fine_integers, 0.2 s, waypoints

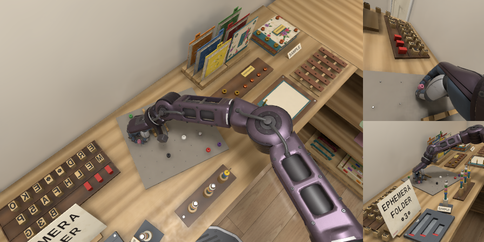R 564 80 19, -19 10 -98, 48 88 0, 4, tips 13 28 105, 13 51 106, 5 36 62, -8 34 55, -17 33 50. Camera 269 70 737, 39 -18 -90, -37 -93 3
56389,8040,1896,-7229,-28451,-733,388,1292,2752,10465,1321,5150,10563,524,3650,6215,-808,3393,5549,-1744,3302,5036

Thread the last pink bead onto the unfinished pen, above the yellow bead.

56299,7963,2493,-7228,-28451,-731,0,1292,3194,10357,1312,4704,10453,522,3650,5965,-808,3392,5341,-1744,3302,4833
